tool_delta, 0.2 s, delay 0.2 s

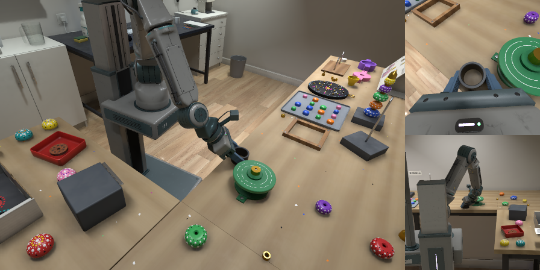R 153 506 569, 72 69 7, 10 -1 -100, 54. Camera 525, 3 60 80, 100 -6 0

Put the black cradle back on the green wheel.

R521501480500500500490
